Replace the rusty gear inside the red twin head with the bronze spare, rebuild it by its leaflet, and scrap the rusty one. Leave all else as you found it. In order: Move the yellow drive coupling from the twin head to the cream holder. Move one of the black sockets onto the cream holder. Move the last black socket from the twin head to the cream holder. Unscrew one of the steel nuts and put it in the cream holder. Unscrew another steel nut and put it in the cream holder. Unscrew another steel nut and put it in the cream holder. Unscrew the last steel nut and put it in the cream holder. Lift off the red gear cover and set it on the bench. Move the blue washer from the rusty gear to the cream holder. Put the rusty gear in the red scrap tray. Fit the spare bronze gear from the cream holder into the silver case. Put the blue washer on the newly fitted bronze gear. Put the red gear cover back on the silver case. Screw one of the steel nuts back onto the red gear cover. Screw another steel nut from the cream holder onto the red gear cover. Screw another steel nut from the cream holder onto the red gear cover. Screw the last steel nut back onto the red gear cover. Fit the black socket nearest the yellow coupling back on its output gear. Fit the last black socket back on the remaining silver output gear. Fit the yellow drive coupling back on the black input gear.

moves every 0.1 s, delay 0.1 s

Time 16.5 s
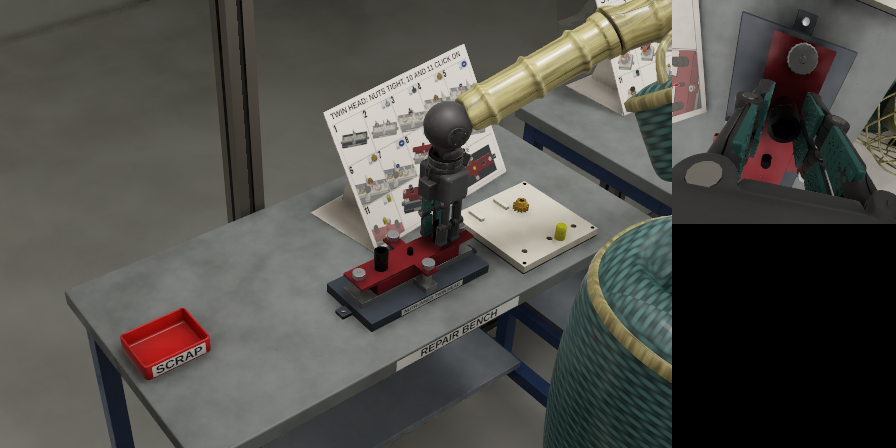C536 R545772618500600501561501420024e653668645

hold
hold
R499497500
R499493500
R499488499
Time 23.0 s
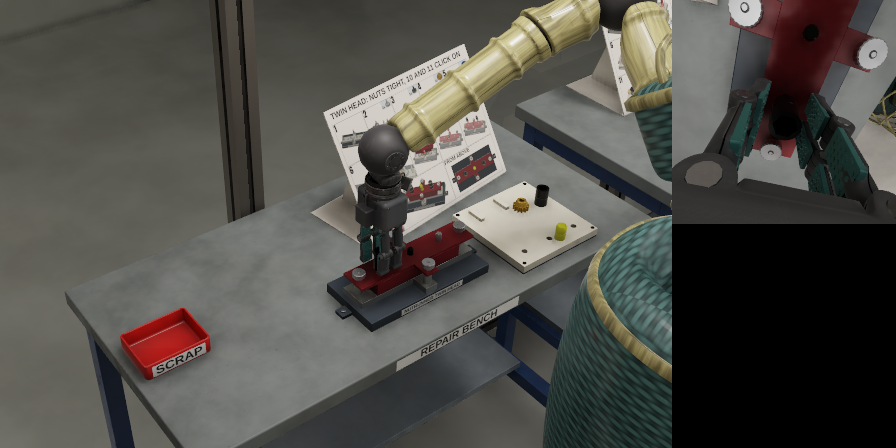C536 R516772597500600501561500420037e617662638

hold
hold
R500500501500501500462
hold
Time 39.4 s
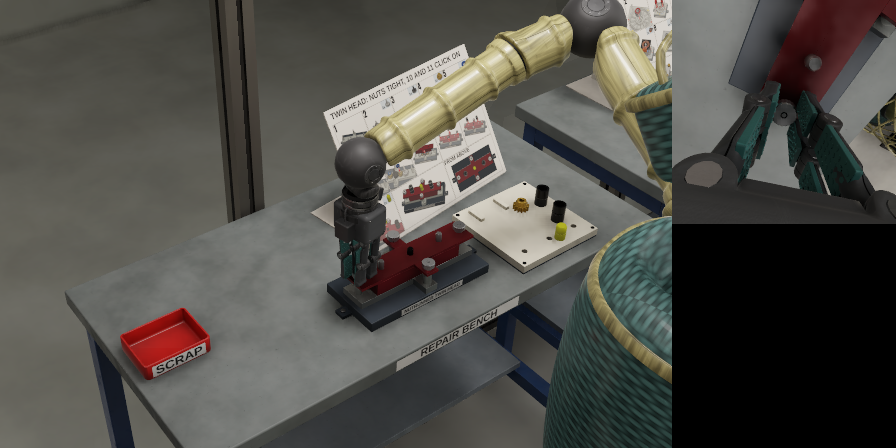C536 R506773589500600501580501441020e608678642

R500501501499447499500e502516507
R500501501499447499500e502517507
R500501501500448499500e501516506
R500501501500449499500
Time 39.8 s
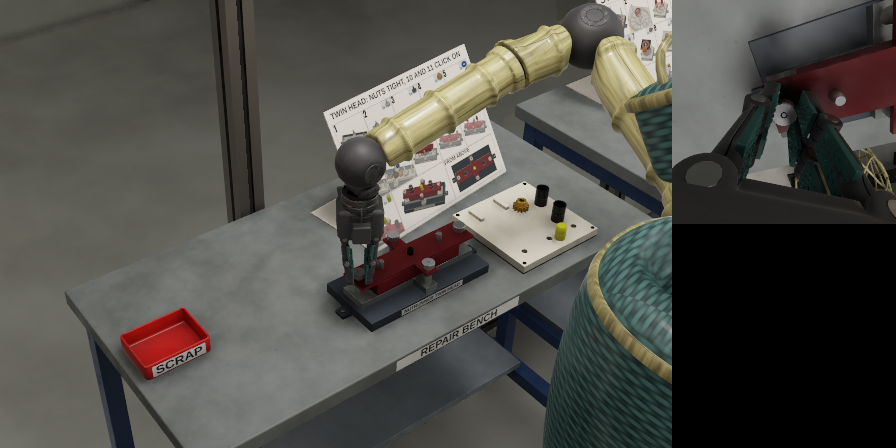C536 R506773589500600501599500516020e609685646

R500501501500449499500e500512504
R500501501500450499500
R500501501500450499500e500512504
R500501501500450499500e499514504
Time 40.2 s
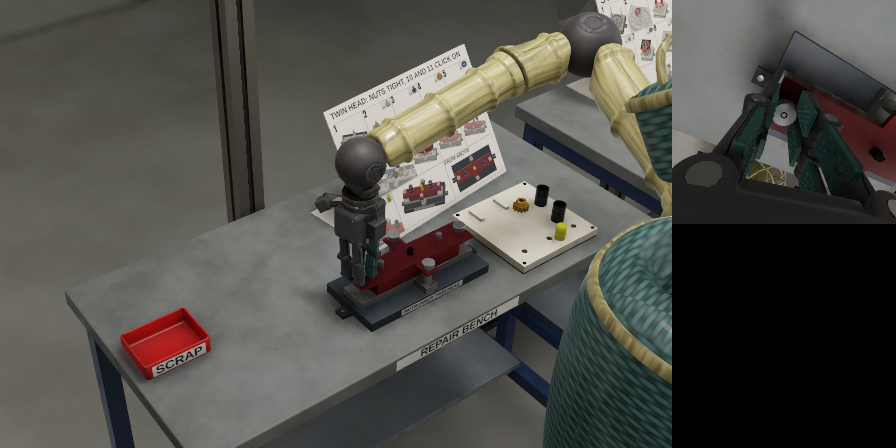C536 R506773589499600501560500580020e609690647

R500502501500450499500
R500502501500458499500e500510503
R500502501500477499500
hold
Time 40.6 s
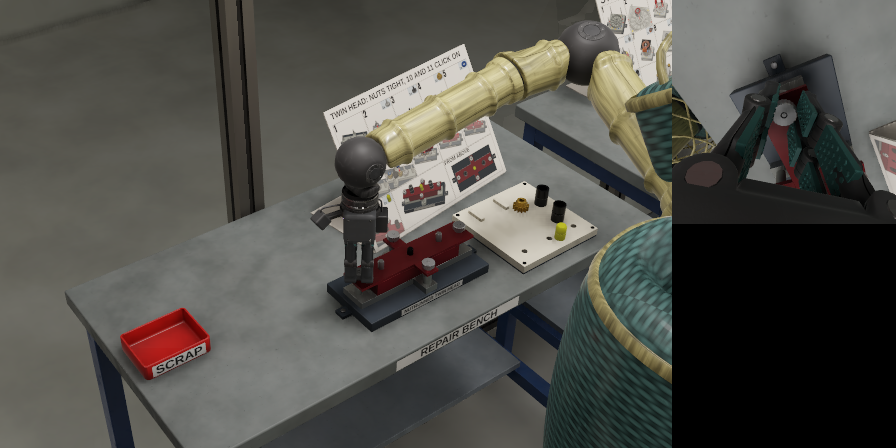C536 R506773589500600501498499600020e609695649

hold
R500502501500501500511
hold
hold
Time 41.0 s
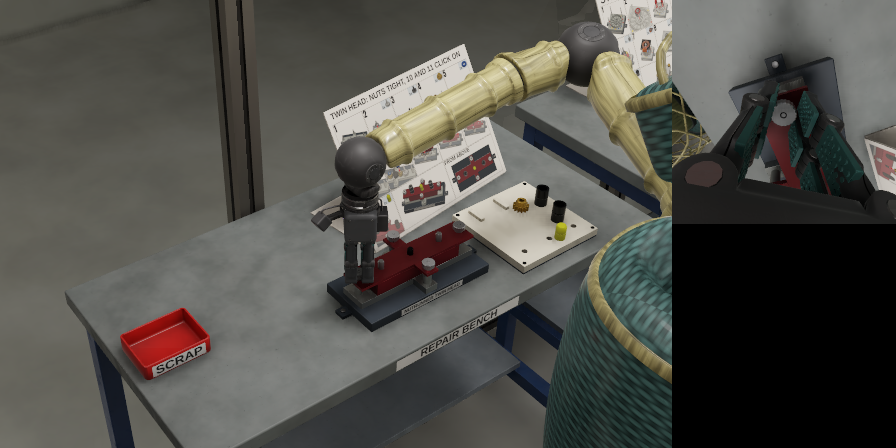C536 R506773589499600501496499600030e609696649

hold
R500499499501501500500
R500499499501517500500
R500500500500537500500e500492498
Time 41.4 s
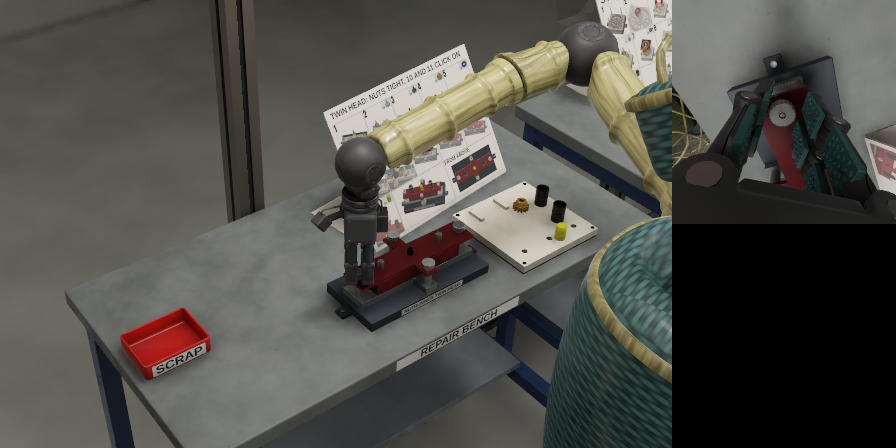C536 R506773589500600501500499600031e609695649

R500500500500547500500
R500500500500550500500e500490497
R500499499500550501500e500491497
R500499499500550500500e500490497
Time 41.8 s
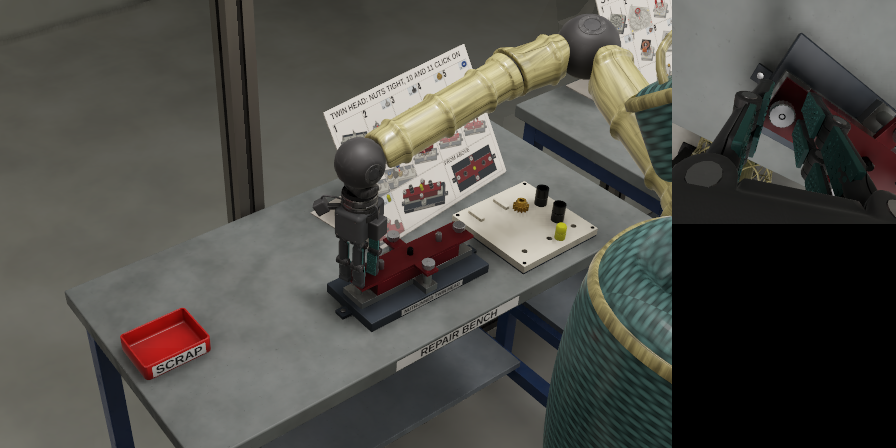C536 R506773589500600501565500576031e609691648

R500499500500550500500e499488496
R500500499501551500500e499489496
R500500499501552500500
R500499499500553501500e499485494
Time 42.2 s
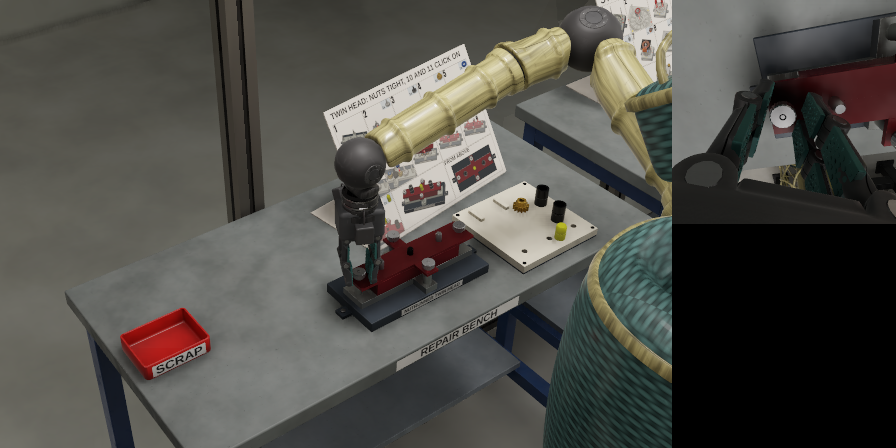C536 R506773589500600501600500509031e609687646

R500499500500553501500e499486494
R500499500500552500500e499486494
R499500500500552500500e498485493
R499499500500552500500e498484492
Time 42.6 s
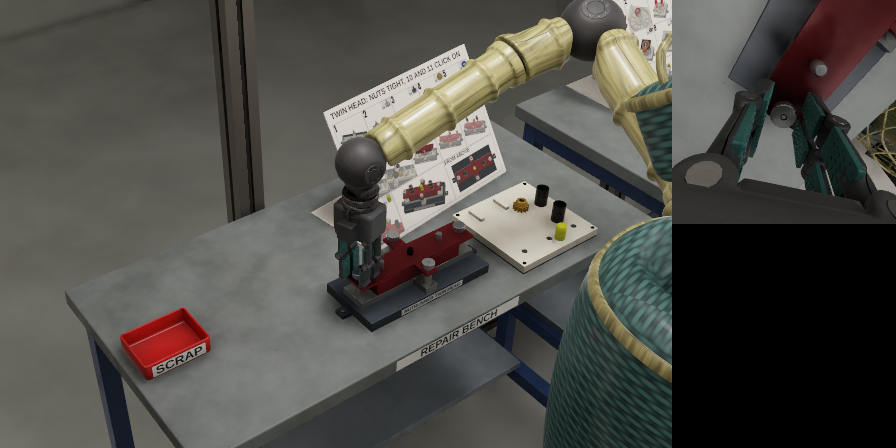C536 R506773589500600501576501435031e608680643

R500500499500552500500e498484492
R500499499501553500500e497483491
R500499499501552500500
R500500500500552500500e497481489
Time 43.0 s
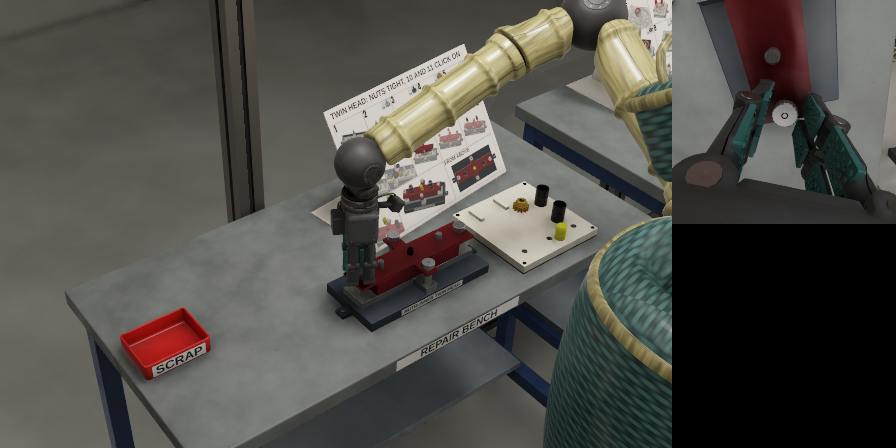C536 R506773589500600501506501400031e607673640

R500500499500552501500e498483490
R500499500500553501500
R500499500500552500500e496479486
R499499499500553500500e495480485
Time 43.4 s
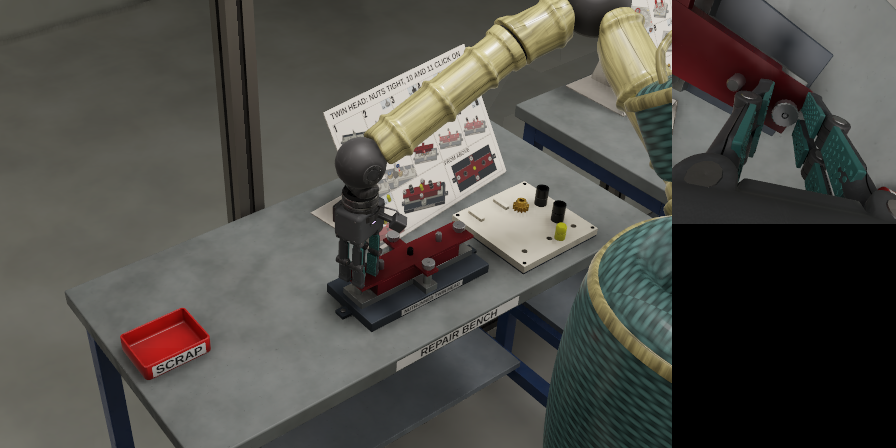C536 R506773589500600501433500426031e606664634

R499500499500554500500e495478483
R500499500500542500500
R500499500500520500500
hold
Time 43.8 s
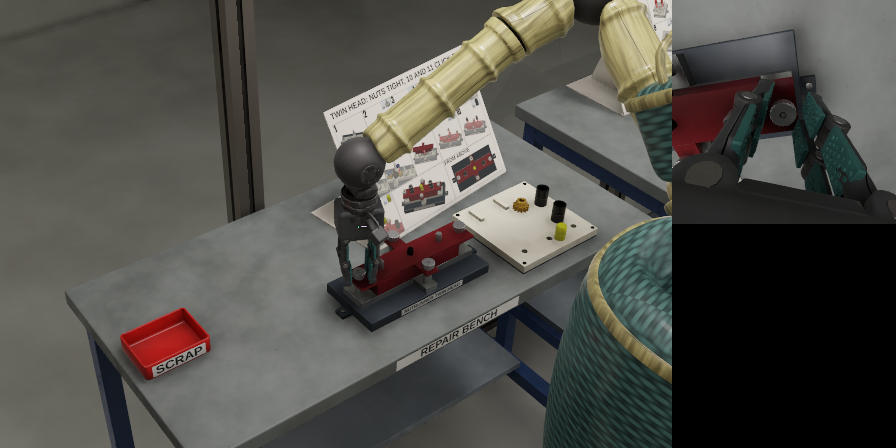C536 R506773589500600501401500484031e603655627

R500500500500500500500
hold
R500500499500500500469
hold
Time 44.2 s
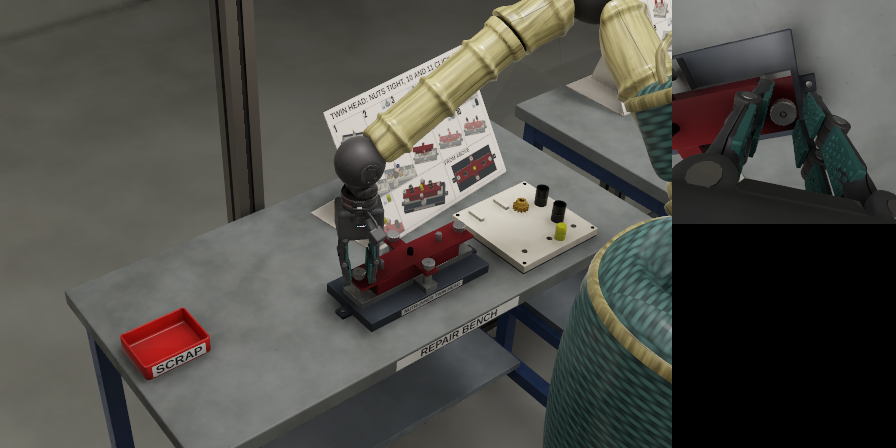C536 R506773589500600501401500486031e603654627

hold
hold
hold
hold
R499500500500487500500e502508507
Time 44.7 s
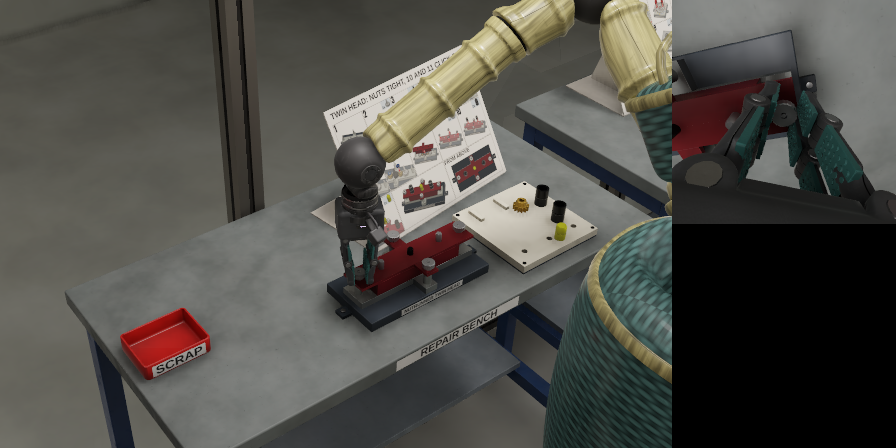C536 R506773589500600500401500486020e603654627

R499500500500465500500e505517515
R500500500500451500500e506522518
R500500500500447500500
R499500500500446500500e505523516
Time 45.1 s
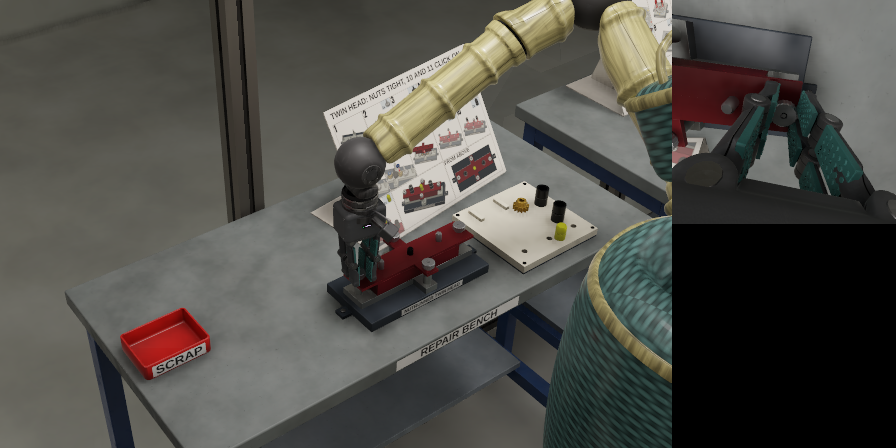C536 R506773589500600501416501445020e605660632

R499500500500447500500
R500500501500447500500e504522514
R500500501500447500500
R499500501500447499500e502520511
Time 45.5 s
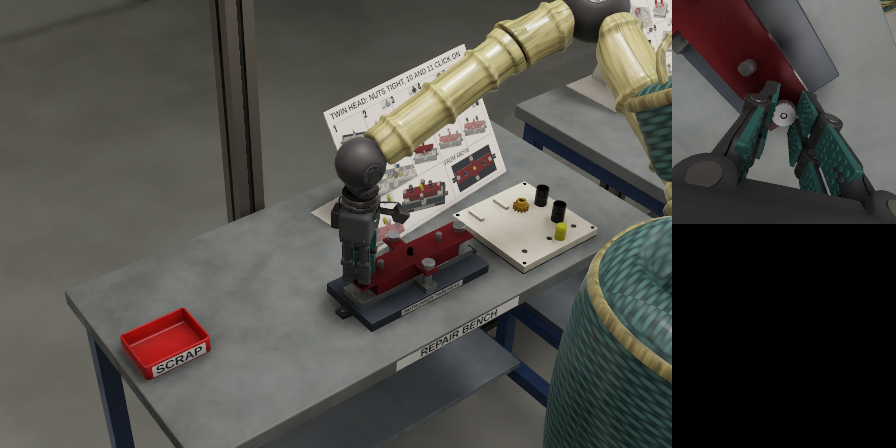C536 R506773589500600501482501402020e607669638

R500501501500448499500
R500501501500448500500e503519510
R500501501500447500500
R500501501499447499500e502518508
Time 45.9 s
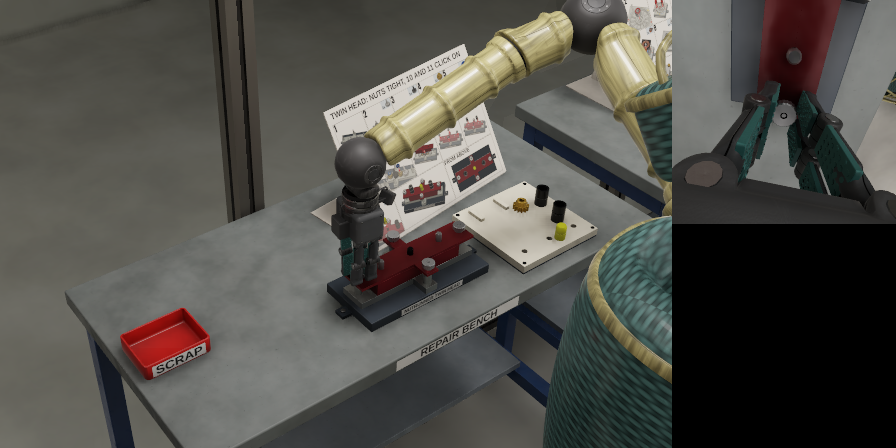C536 R506773589500600501557501418020e608677642

R500501501500447499500e502519508
R500501501500447499500
R500501501500447499500e501514506
R500501501500448499500
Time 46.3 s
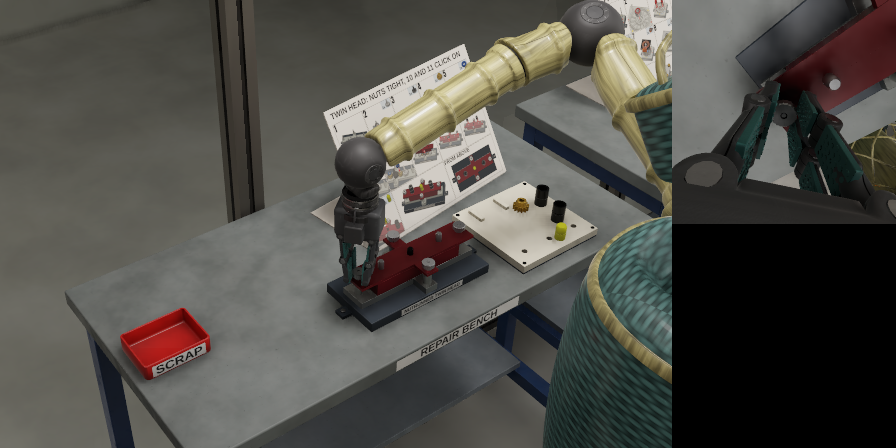C536 R506773589500600501599501485020e608683645

R501501501499449499500e501515505
R500501501500449499500
R500501501500449499500e500512504
R500501501500450499500e500514505
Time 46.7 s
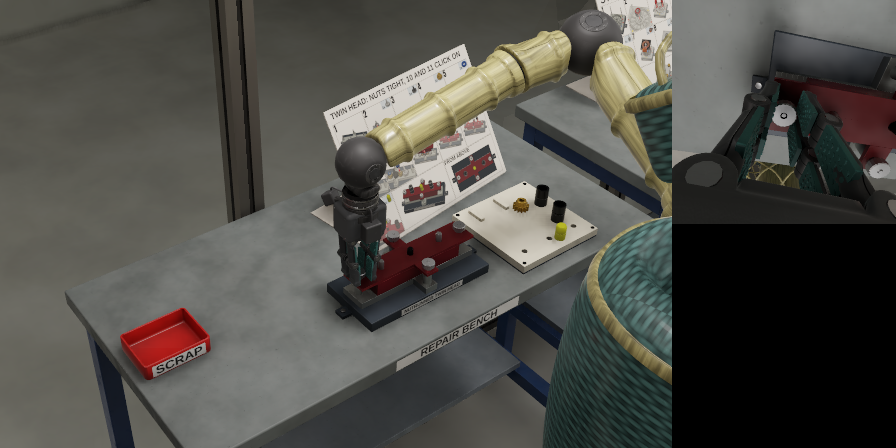C536 R506773589499600501581500559020e609689647

R501501501500450499500
R500501501500450499500e500511503
R501501501500456499500
R501501501500475500500
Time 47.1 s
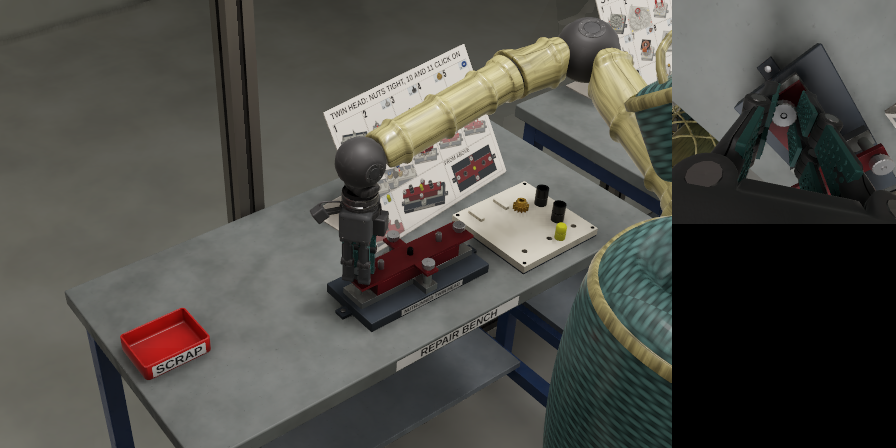C536 R506773589500600500518500598020e609694649

hold
R501502501501499499500
hold
hold
